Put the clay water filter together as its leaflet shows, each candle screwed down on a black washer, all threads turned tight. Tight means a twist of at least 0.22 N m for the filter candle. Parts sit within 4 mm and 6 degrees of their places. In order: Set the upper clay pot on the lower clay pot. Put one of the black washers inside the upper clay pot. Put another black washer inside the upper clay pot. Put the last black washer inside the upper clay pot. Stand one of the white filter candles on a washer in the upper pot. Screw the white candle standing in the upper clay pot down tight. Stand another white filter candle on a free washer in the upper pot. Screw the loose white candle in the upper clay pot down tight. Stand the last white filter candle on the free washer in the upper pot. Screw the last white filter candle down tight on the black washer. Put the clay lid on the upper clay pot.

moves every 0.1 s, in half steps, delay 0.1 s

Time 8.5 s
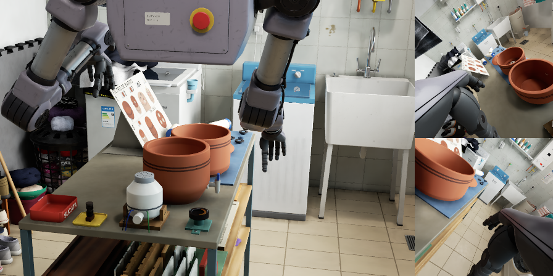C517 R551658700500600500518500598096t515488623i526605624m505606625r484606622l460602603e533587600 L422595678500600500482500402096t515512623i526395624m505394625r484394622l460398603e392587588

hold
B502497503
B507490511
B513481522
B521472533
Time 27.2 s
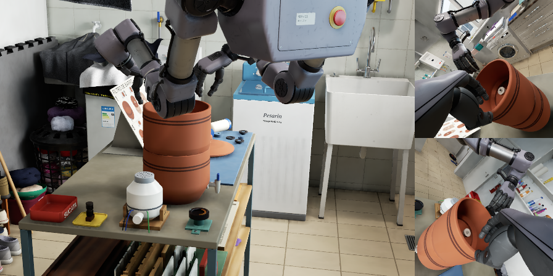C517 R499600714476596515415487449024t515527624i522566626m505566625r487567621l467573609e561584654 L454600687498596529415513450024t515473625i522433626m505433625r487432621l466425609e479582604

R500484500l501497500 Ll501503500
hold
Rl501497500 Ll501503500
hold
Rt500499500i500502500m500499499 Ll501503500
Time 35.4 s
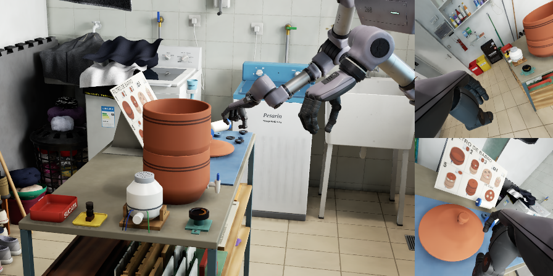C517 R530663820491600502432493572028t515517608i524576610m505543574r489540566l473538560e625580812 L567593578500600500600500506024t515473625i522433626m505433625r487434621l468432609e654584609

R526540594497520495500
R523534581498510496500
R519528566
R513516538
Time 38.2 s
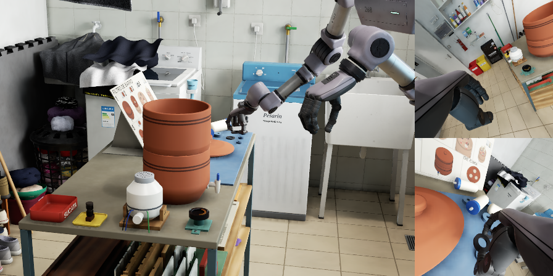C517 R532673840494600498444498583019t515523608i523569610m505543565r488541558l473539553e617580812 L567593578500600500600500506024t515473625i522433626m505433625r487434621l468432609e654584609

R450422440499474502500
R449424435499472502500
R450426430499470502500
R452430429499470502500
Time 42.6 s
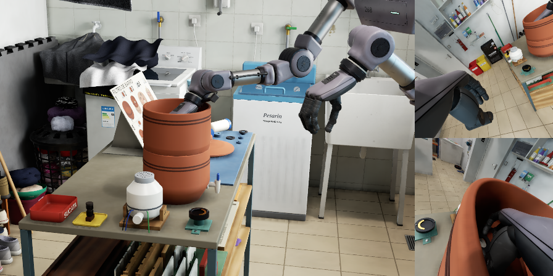C517 R481643690507599488412500453019t515523608i523569610m505544564r488542557l472539552e574580732 L567592578500600500600500506024t515473625i522433626m505433625r487434621l468432609e654584609

R498514499
R500510500t500501500i500499500
Rt500499500i500501500
hold
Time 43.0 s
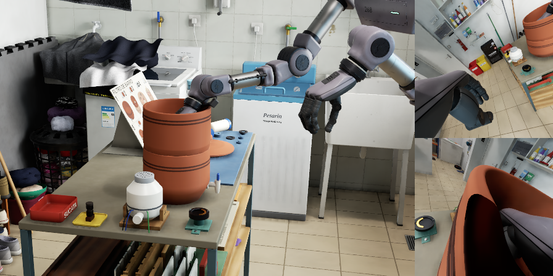C517 R481645690507599488412500453019t515523608i523569610m505544564r488542557l472539552e573579731 L567592578500600500600500506024t515473625i522433626m505433625r487434621l468432609e654584609

Rt500499500i500501500
Rt500498500i500502500
Rt500497500i500502500
R500498500t500498500i500502500
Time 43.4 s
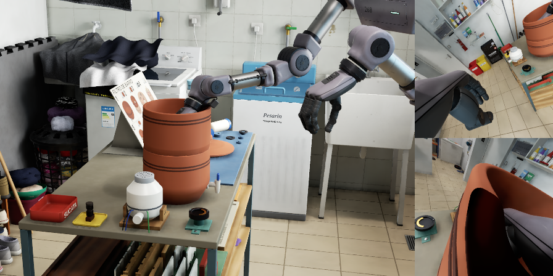C517 R481646690507599488412500453022t515521608i523571609m505544564r488542557l472539552e573580731 L567592578500600500600500506024t515473625i522433626m505433625r487434621l468432609e654584609

R500484500i500502500m500500501r500500501l500500501
R500466500t500501500i500501500m500499505r500499504l500499504
R501444498m500499507r500499505l500499505
R498424499m500500506r500499505l500499505
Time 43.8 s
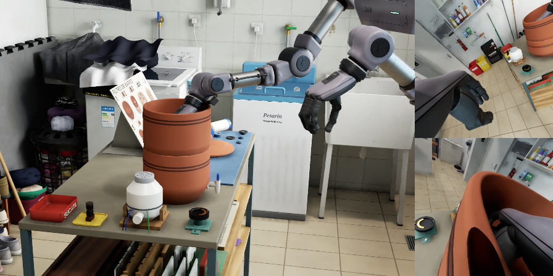C517 R481641690507599488412500453024t515520608i523573610m505544568r488541560l473539554e575581732 L567592578500600500600500506024t515473625i522433626m505433625r487434621l468432609e654584609

R498416499m500500505r500499505
R500410500l500499502
R500412500t500500501
R499412502l500500501
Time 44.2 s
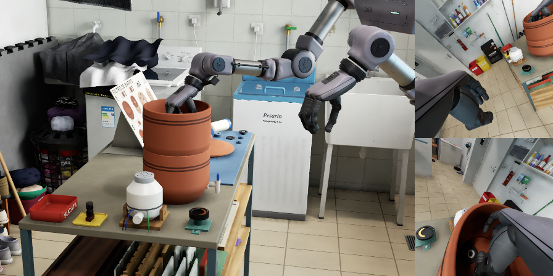C517 R481623690506599488412500453023t515520608i523573610m505543574r489540566l473538559e575581731 L567592578500600500600500506024t515473625i522433626m505433625r487434621l468432609e654584609

R500422500
R500436500
R500462500
hold
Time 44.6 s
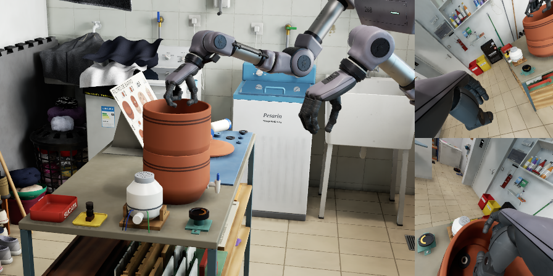C517 R481607690506599488412500453023t515520609i523573610m505543574r489540566l473538559e573579730 L567592578500600500600500506024t515473625i522433626m505433625r487434621l468432609e654584609

hold
hold
B500499500
B500493501
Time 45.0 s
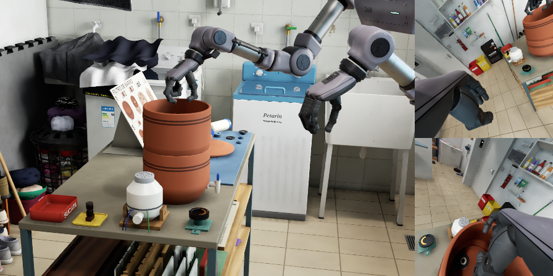C517 R481607690507599488412500453023t515520609i523573610m505543574r489540566l473538559e573579730 L567592578500600500600500506024t515473625i522433626m505433625r487434621l468432609e654584609

B499483501
B497471501
B496460501
B496450502
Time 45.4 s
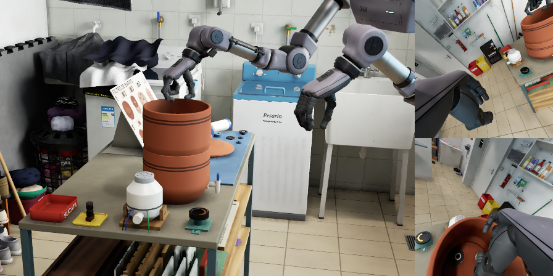C517 R478607697507599488412500452023t515520609i523573610m505543574r489540566l473538559e571579736 L564592586500600500600500507024t515473625i522433626m505433625r487434621l468432609e652584615

B496441502
B496437502
B495434503
B495436503
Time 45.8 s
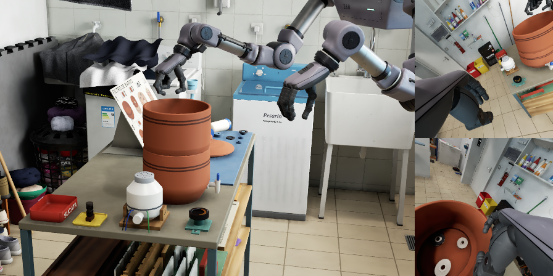C517 R469607721507599488412500452023t515520609i523573610m505543574r489540566l473538559e563579758 L556593610500600500600500507024t515473625i522433626m505433625r487434621l468432609e644584638

B496437503
B496443502
B496449502
B497459501
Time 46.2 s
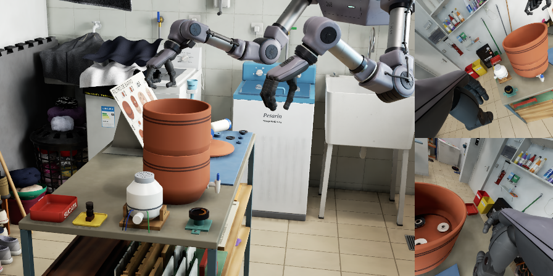C517 R460607746507599488413500451023t515520609i523573610m505543574r489540566l473538559e552579787 L548593636500600500600500508024t515473625i522433626m505433625r487434621l468432609e634584668

B498469501
B499481501
hold
R501500496
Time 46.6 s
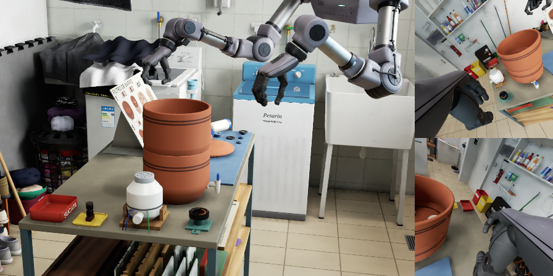C517 R456607754507599488413500451023t515520609i523573610m505543574r489540566l473538559e548579796 L545593644500600500600500508024t515473625i522433626m505433625r487434621l468432609e631584677

hold
hold
hold
hold
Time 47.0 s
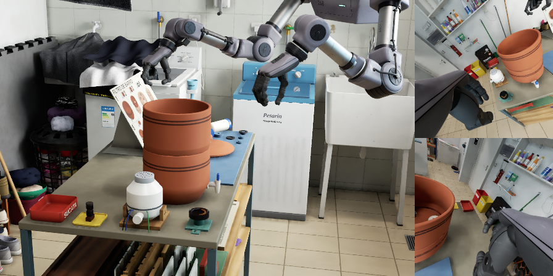C517 R456607753507599488413500451023t515520609i523573610m505543574r489540566l473538559e548579795 L545592644500600500600500508024t515473625i522433626m505433625r487434621l468432609e631584676

R514516521t500498500i500502500
R528532542t500497500i500503500
R542550563502494501500
R547554570502486501500i500501500
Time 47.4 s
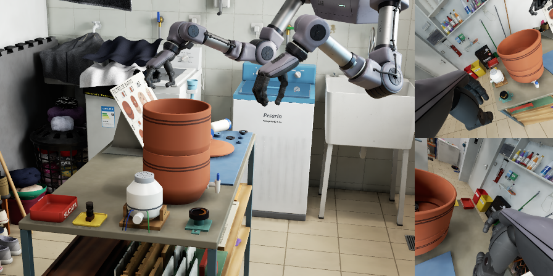C517 R462613761507599489414500449027t515518609i524576610m505543574r489540566l473538559e554585802 L545592644500600500600500508024t515473625i522433626m505433625r487434621l468432609e631584676

R551560578502482501500
R551558578502480501500
R551556578500478503500
R552558579500478503500
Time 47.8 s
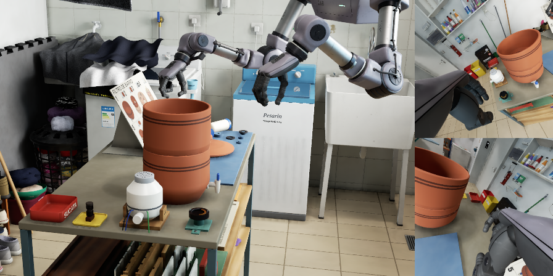C517 R473625778506599491422499437028t515517609i524576610m505543574r489540566l473538559e564593821 L545592644500600500600500508024t515473625i522433626m505433625r487434621l468432609e631584676

R552556579502478501500
R551554578500478500500
R551554581500478500500
R554554580500480500500
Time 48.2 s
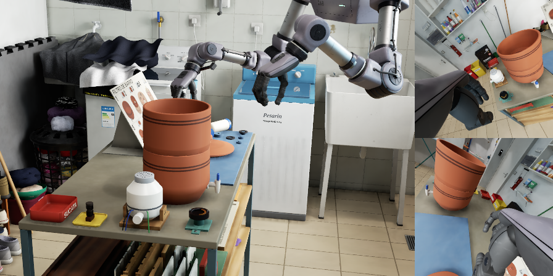C517 R484637795506600492434499425028t515517609i524576610m505543574r489540566l473538559e572594842 L545592644500600500600500508024t515473625i522433626m505433625r487434621l468432609e631584676

R554554580502480501500
R552552579502478501500
R552550579500478500500
R554550583500478500500
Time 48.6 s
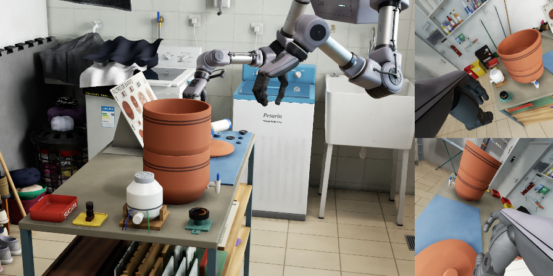C517 R496649813507600494446499416028t515517609i524576610m505543574r489540566l473538559e579589862 L545592644500600500600500508024t515473625i522433626m505433625r487434621l468432609e631584676

R553550582500478503500
R554550583502478501500
R554548580500478500500
R554550583500478500500
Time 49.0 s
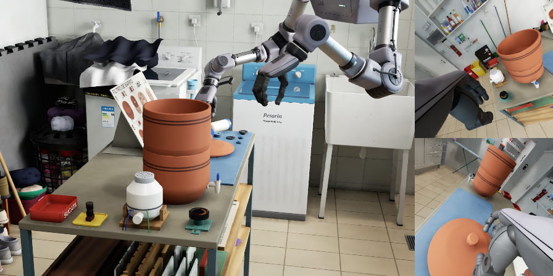C517 R507659830506600496461499408028t515517609i524576610m505543574r489540566l473538559e583582876 L545592644500600500600500508024t515473625i522433626m505433625r487434621l468432609e631584676

R554548583502478501500
R554546580502478501500
R555546582502476501500
R555546582502476501500
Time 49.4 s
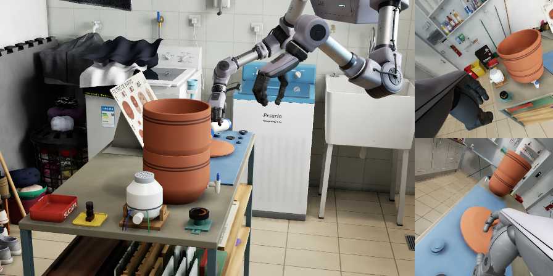C517 R519670849506600498477499403028t515517609i524576610m505543574r489540566l473538559e584576884 L545592644500600500600500508024t515473625i522433626m505433625r487434621l468432609e631584676

R548540571502480501500
R538532558500484500500
R521518534500490500500
hold
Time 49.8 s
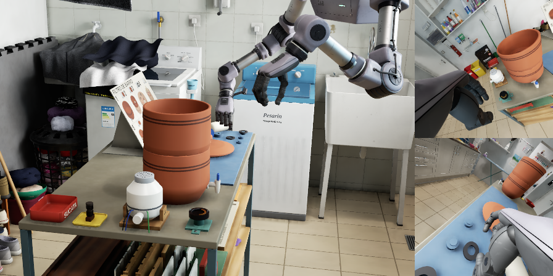C517 R527676861505600498489499401028t515517609i524576610m505543574r489540566l473538559e584575885 L545592644500600500600500508024t515473625i522433626m505433625r487434621l468432609e631584676

hold
hold
hold
hold
R500524500
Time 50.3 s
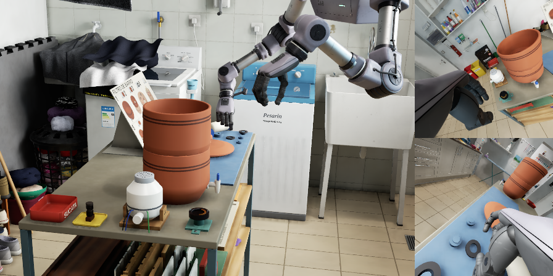C517 R527676861505600499489499401028t515517609i524576610m505543574r489540566l473538559e584575885 L545592644500600500600500508024t515473625i522433626m505433625r487434621l468432609e631584676

R500548500
R501550496
R500540497t501504500i500498500
R500528503t500507500i499495500
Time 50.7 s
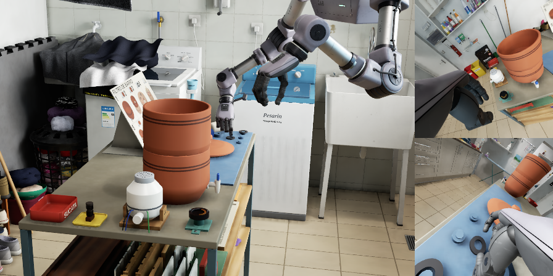C517 R527684860505600498489499401028t515517609i524576610m505543574r489540566l473538559e581580878 L545592644500600500600500508024t515473625i522433626m505433625r487434621l468432609e631584676

R500520500t500510500i499492500
R500510500t500510500i499490500
Rt500504500i500497500
Rt500498499i500498499m500500499r500500499l500500499
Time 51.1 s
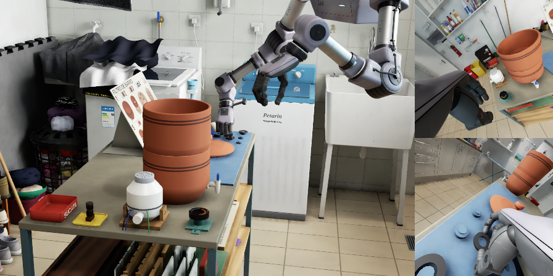C517 R527688861505600499489499401018t516524609i523570610m505543574r489540566l473538559e578582874 L545592644500600500600500508024t515473625i522433626m505433625r487434621l468432609e631584676

Rt500500499i500497498m500500497r500500497l500500497
hold
Rt500503500i500496499m500500497r500500497l500500498
Ri500496500m500500497r500500497l500500498
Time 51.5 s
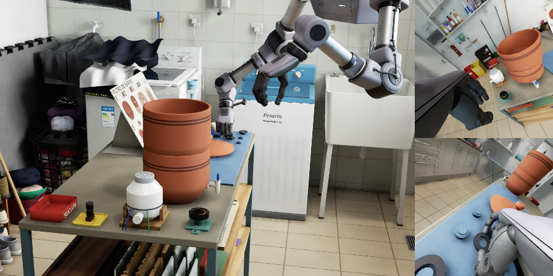C517 R527688861505600499489499401019t516523607i523570609m505543571r489540563l473538557e578582874 L545593644500600500600500508024t515473625i522433626m505433625r487434621l468432609e631584676

R503494500
R501484498m500500497r500500497l500500498
R498476493t501504500i500496499m500500497r500501498l500501498
R495468483
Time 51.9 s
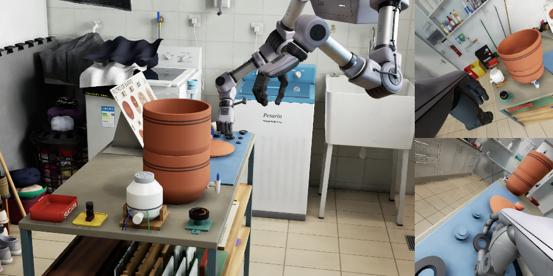C517 R527686860505600499489499401018t515523608i523569610m505543567r489540559l473538554e581581877 L545592644500600500600500508024t515473625i522433626m505433625r487434621l468432609e631584676

R492450461500498500500t501505499i500496499m500501498r500501499l500501498
R487432442500496500500
R485418432500492500500
R486412430500488497500
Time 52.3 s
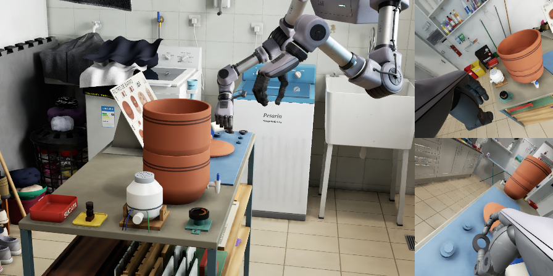C517 R525676853505600499490500400019t516523608i523569610m505544565r488541558l473539552e585578881 L545592644500600500600500508024t515473625i522433626m505433625r487434621l468432609e631584676

R486412433500484497500
R488412435500484497500
R489410436500484497500
R490410439500484497500
